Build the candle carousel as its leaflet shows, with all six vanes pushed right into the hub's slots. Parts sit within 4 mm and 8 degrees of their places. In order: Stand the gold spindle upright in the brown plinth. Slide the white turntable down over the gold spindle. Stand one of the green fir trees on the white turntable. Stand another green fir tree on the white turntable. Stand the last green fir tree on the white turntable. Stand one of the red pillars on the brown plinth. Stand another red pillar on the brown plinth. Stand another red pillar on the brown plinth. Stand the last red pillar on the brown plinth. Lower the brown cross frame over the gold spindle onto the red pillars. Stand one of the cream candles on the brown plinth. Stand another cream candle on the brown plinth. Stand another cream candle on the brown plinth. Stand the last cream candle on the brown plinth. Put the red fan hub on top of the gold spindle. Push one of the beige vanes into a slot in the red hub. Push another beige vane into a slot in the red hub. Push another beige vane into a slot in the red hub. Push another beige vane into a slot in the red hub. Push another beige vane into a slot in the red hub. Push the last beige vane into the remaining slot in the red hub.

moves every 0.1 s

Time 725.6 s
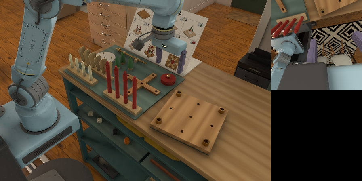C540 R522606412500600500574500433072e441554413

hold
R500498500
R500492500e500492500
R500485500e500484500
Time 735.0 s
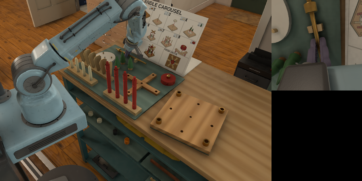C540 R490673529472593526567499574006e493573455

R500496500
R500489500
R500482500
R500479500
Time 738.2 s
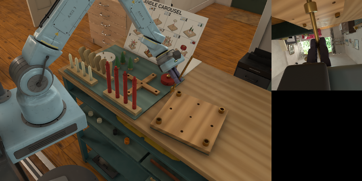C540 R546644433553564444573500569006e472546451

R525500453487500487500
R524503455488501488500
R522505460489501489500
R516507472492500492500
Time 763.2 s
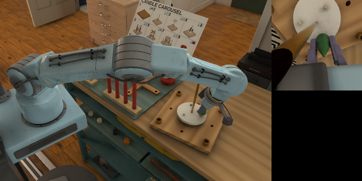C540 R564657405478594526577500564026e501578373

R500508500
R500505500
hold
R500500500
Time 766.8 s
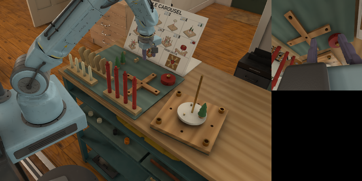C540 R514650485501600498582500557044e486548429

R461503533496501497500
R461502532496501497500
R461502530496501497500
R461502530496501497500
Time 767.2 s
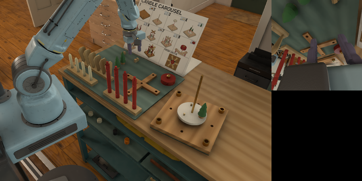C540 R494652501506599491583500555044e478547445

R462503530496501497500
R467504526496501497500
R475506519
R484507511498500499500
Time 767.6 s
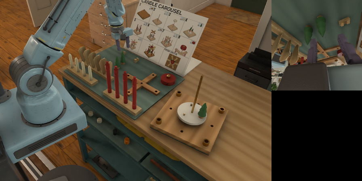C540 R481654511509599487584500554044e470548457

R495504504
hold
R500500500
hold
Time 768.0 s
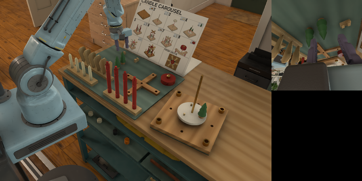C540 R481654512509599486584500554044e470549459

R500502499
R501510498
R502519497e508511504
R502527496e510515507
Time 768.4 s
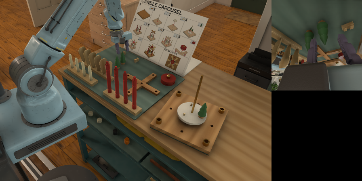C540 R481659511509599486584500554044e471552460

R503529496e510516509
R504523498
R504515499
R502507500
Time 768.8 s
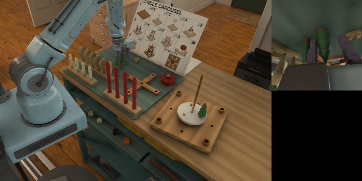C540 R483669510509599486584500554044e475557464

hold
hold
R500500500500500500460
R500500500500500500460
R500500500500500500460
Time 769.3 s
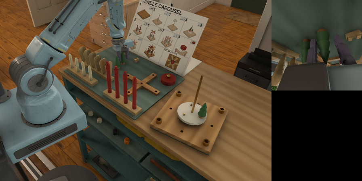C540 R483669510509599486584500554030e475558464

R500500500500500500464
hold
hold
hold
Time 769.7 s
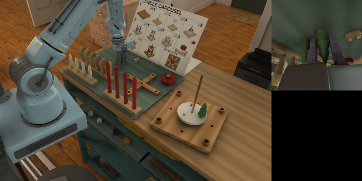C540 R483669510509599486584500554026e475558464

hold
R500497500
R500492500
R500486500
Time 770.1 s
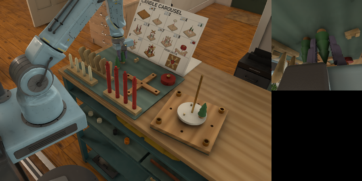C540 R483667510509599486584500554025e475557463

R500483500
R500484500
R500489500
R500493500
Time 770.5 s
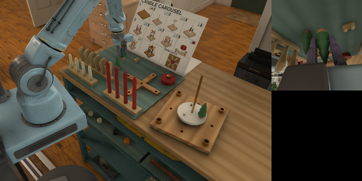C540 R483661510509599486584500554025e473553460

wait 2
R500500500
hold
R504499497500502500500
R511498493500504500500
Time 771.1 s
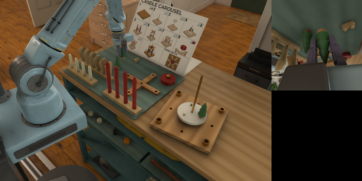C540 R483661510509599486585500553025e473552460

R519497484500505500500
R526496474500507500500
R529496466500510500500
R529497462500512500500
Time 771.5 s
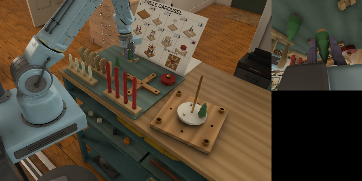C540 R494659499507599485590500543025e476550452

R529498461500512500500
R531498460500513501500
R532499461500514501500e514499472
R532498463499515500500e513500473
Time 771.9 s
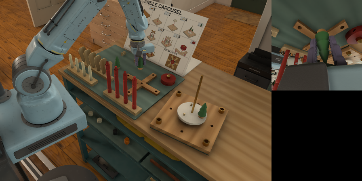C540 R507658482503599484597501525025e481548440

R533497463499515500500
R533497463500513500500
R533497463500512500500
R533495463500512500500
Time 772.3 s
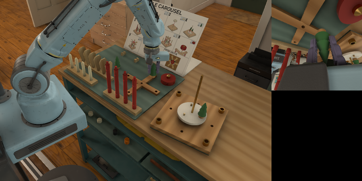C540 R522657465500599483600501504025e486549429

R532495463500512500500
R533496462500511500500
R532496463500510500500
R532495462499510500500
